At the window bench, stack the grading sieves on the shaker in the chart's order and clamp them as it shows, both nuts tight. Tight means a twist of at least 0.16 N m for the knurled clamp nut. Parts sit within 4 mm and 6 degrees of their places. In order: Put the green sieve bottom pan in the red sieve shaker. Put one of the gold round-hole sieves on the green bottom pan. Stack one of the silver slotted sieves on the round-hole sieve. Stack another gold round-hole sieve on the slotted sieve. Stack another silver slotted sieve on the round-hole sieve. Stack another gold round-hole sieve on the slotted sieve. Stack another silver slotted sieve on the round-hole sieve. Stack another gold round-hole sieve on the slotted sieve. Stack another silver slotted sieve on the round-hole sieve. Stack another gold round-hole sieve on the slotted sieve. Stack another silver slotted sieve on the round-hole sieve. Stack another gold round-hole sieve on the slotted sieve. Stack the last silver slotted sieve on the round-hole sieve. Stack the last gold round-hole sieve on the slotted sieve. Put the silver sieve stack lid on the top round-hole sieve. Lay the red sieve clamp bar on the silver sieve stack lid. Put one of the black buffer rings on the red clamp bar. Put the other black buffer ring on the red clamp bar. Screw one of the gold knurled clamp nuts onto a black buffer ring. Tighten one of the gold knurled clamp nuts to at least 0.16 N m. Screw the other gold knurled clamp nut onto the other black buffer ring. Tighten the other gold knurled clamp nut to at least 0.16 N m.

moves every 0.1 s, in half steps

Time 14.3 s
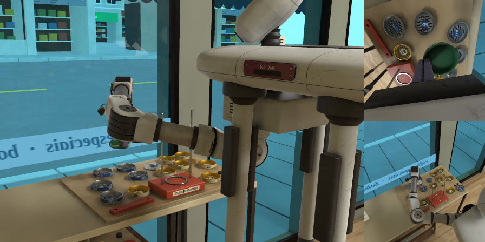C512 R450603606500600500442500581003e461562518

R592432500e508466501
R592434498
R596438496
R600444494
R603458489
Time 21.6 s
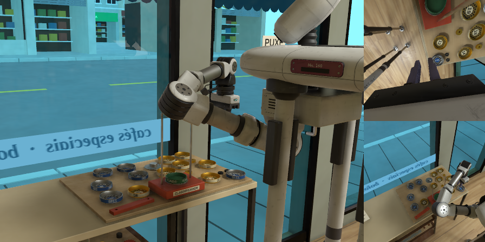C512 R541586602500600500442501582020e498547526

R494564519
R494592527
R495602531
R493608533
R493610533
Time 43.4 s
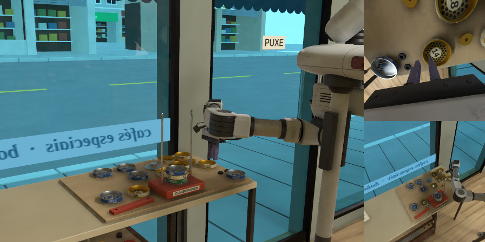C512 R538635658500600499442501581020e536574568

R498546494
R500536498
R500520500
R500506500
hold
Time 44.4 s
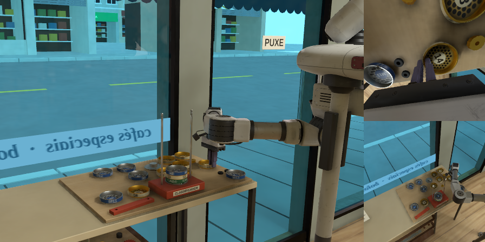C512 R537642657500600499442501581004e536577568

hold
R500498500
R500488500
R500474500
R500456500
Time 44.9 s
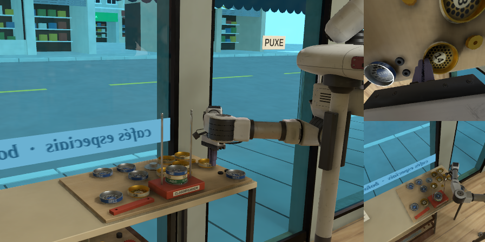C512 R537640657500600499442501581003e536576568

R500444500e502478496
R500458500e500488500
hold
hold
hold
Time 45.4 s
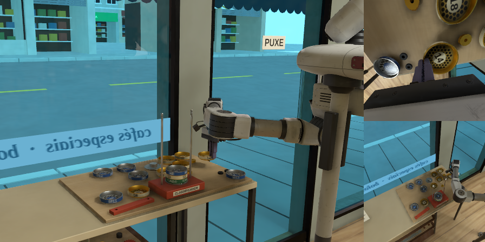C512 R537632657500600499442501581003e536574568

R499494470
R499486440
R497480412
R498478400
R497478394
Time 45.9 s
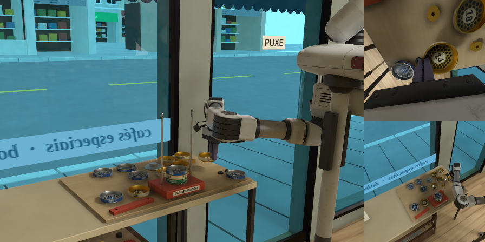C512 R537629642500600500442500581003e539572552

R497478394
R497478394
R495478394
R493478394
R489478395
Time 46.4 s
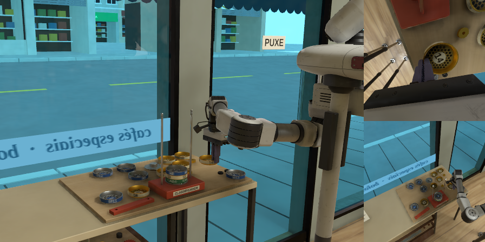C512 R536623615500600500442500581003e549570526

R483478395
R473478398
R460478403
R444480412
R428480432
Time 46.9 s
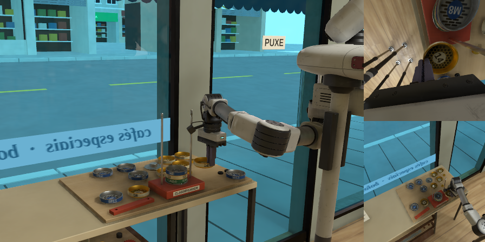C512 R528618589501600500442501581003e564570507

R414480457
R405478490
R409480516
R426490528
R448504524
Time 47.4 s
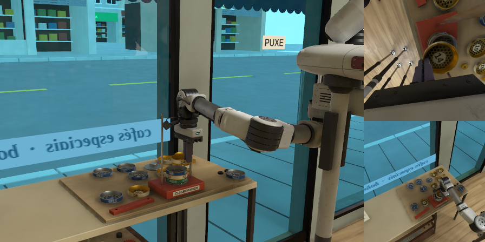C512 R506613587501600499442501581003e558568514

R473512516
R491512507
R500508502
hold
hold
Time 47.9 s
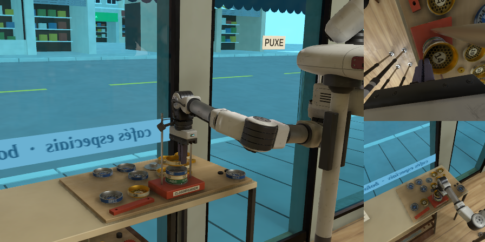C512 R503616588500600499442501581003e556569516

R500500500
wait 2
R500514502
R502526502
R502528500
R500518500
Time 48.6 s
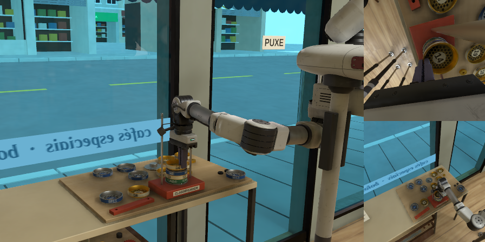C512 R503620589500600499442501581003e556570516

R500514500
R500512500500500500517
hold
hold
hold
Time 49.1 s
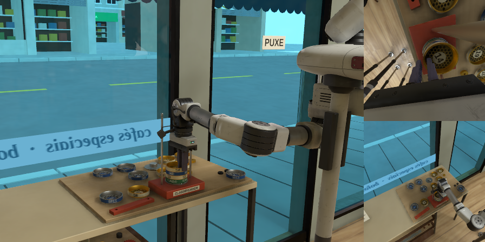C512 R503622589500600499442501581020e556572516

hold
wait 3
R502484500
R502466502
R503442508500496500500
R503426516500490500500
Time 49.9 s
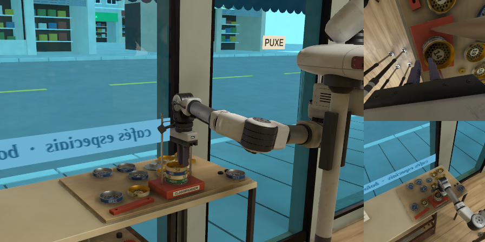C512 R504616589500600499441501581020e556568516

R505412530500484500500e492438527
R502410542500476500500e493422539
R490424549500474500500e486432549
R474446550500474500500
R452486550500476500500
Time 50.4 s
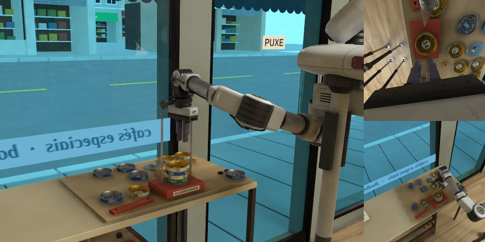C512 R502596599500600499427501568020e553553527

R438520547500474500500
R431550544500472500500
R431564542500472500500
R433574544500470502500
R435576544500470502500
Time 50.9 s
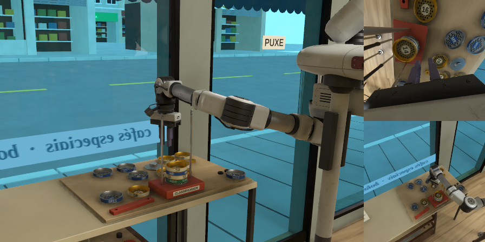C512 R485607611501600499412502548020e543558543

R438578545500468502500
R438578547500468502500
R442578549500470502500
R448576545500472502500
R461568533500478502500
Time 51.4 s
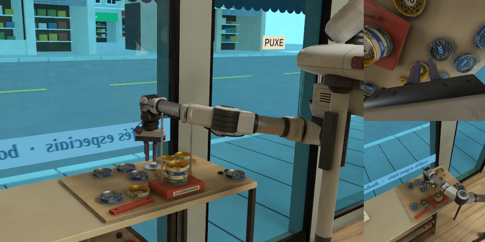C512 R470626622501600499403501523020e537569563

R476556522500486502500
R489534509
R496516502
hold
hold
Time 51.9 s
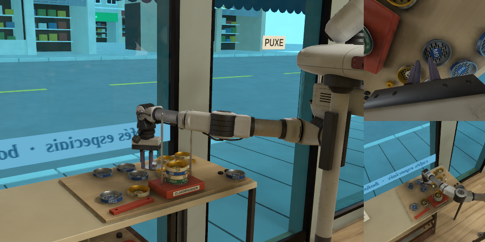C512 R467634625501600499401501517020e536574568

hold
R502518498
R503538494
R501546494
R502536498
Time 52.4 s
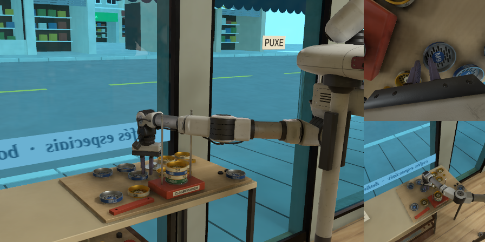C512 R467641624501600499401501517020e536576566

R500520502
hold
R500500500
R500500500500500500480
hold
R500500500
hold
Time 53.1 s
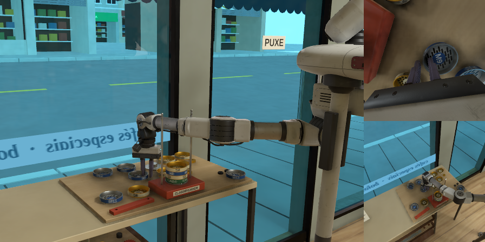C512 R468642624500600499401501517015e536578567

hold
hold
R500498500
R500488500
R500474500
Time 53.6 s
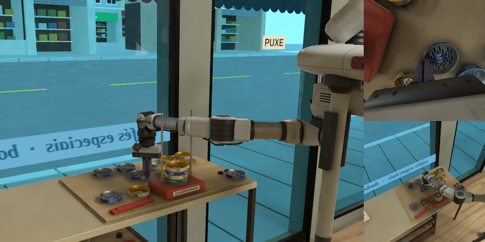C512 R468641624501600499401501517003e536577566

R500454500
R500444500
R500458500
hold
hold
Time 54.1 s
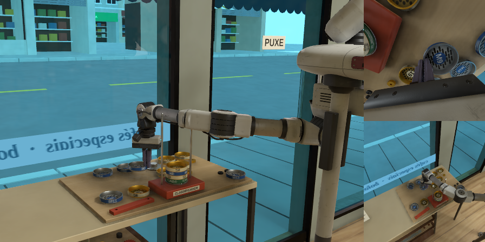C512 R468632624501600499401501517003e536573567

hold
R517478487500508500500
R536452471500518500500
R551428458500528500500
R558420453500532500500
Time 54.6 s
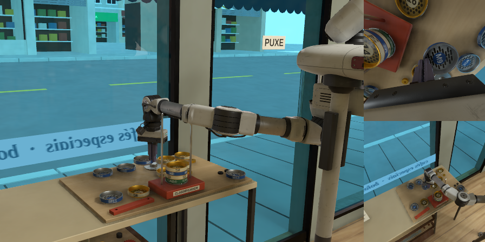C512 R475622619500600499405500530003e538568557

R560418453500534500500
R562418451500534498500
R564418452500534498500
R566418454500532498500
R571424456500532498500
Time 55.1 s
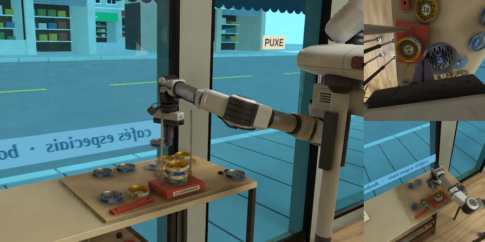C512 R491602607500600500417500556003e546556538

R572434454500532498500
R562462451500530498500
R546494446500526498500
R527536442500526498500
R511566443500528500500
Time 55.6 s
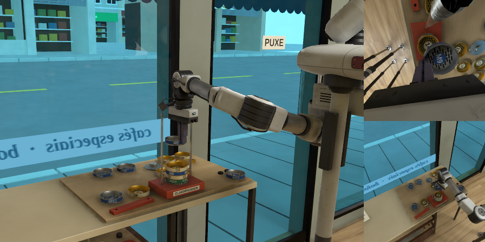C512 R503600594500600499434501575003e555554523

R502574456500524500500
R500562472500516500500
R499540488
R500522496
R500508500
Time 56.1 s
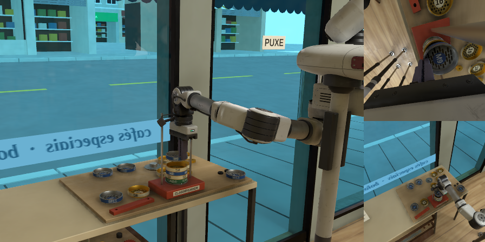C512 R503612589500600499442501581003e557562517

R500504500
hold
hold
hold
R500512500
R500526498
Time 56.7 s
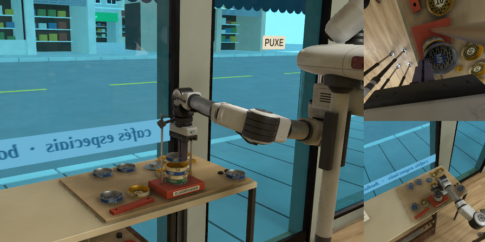C512 R503614589500600499442501581003e557563517

R500528498
R500520498
R500514500
R500512500500500500517
hold
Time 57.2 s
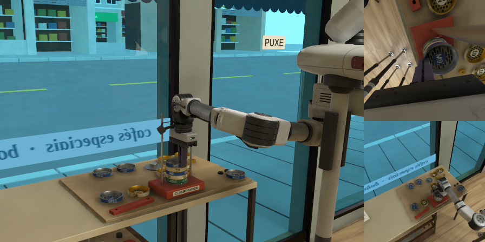C512 R503618588500600499442501581003e556565516

hold
hold
hold
hold
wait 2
R500484500
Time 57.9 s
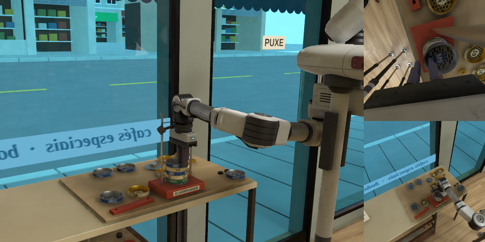C512 R503618588500600499442501581020e556566516

R500466502
R499440506
R495422512
R490408529
R486406545500502500500
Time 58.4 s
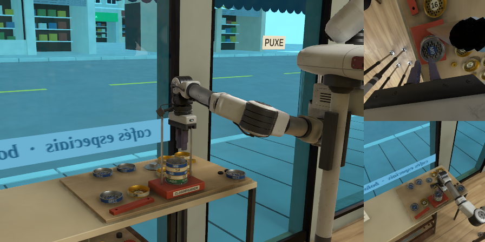C512 R502600592500600500442500581020e556558520

R483414564
R482428578
R488448593
R495466603
R503490606
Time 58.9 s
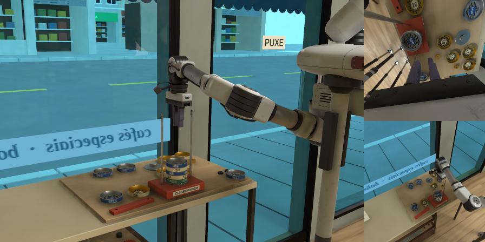C512 R499586614501600499442501582020e548549540

R509506608
R515520607
R519528607
R521534605
R519536605
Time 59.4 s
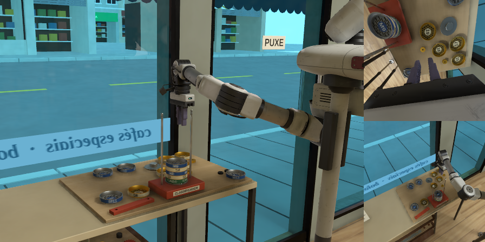C512 R503592642500600499442501582020e542550560

R519538603
R519542601500500500500
R518546599
R516548599
R514554597
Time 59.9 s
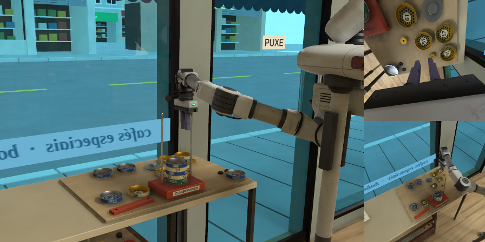C512 R507603667501600499442502581020e540556583

R514558593
R513568585
R511578577
R507590562
R504592546
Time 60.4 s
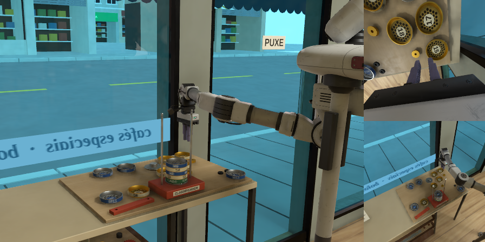C512 R510622687500600498442502582020e543566603

R502582526
R501564512
R500536502
R500514500
hold
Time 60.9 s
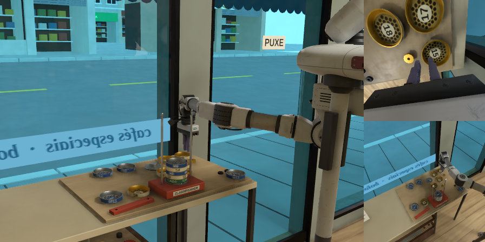C512 R510634689500600499442501582020e543573606

hold
hold
R499518494
R499536490
R499544490
R500534496
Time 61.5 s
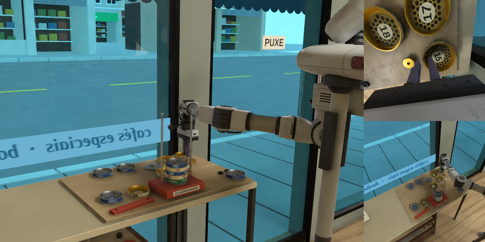C512 R510640688500600499442501582020e542576604

R500520500
hold
R500500500
R500500500500500500480
hold
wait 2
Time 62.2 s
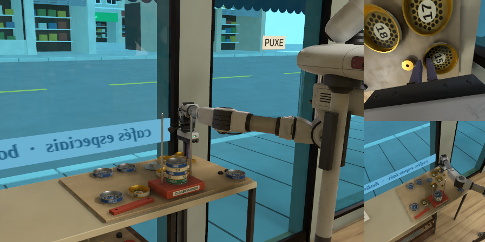C512 R510642688500600499442501582005e542577604

hold
hold
R500498500
R500488500
R500474500
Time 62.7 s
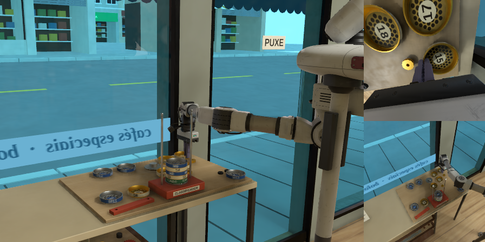C512 R510641688500600499442501582003e542577604

R500454500
R502444500
R500458500
hold
hold
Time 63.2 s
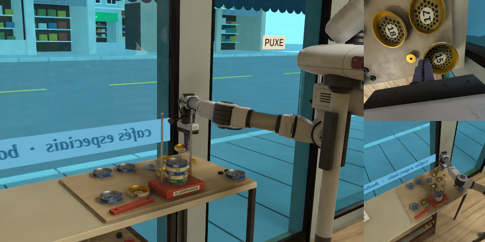C512 R510632688500600499442501582003e543572604

hold
R499468490
R498434476
R493406460
R490402449
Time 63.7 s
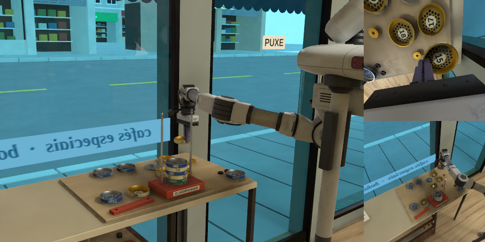C512 R509618682500600499442501582003e542566600

R484404435
R479416421
R474432408
R469450400
R467468392
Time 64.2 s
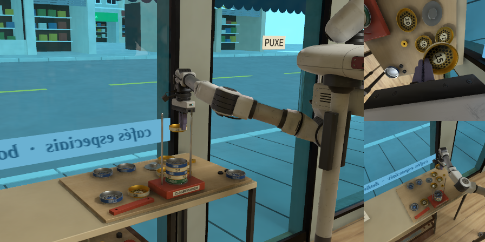C512 R503601660500600499442501582003e540556581

R465480391500502500500
R464488389
R462494389
R464496387
R468498386
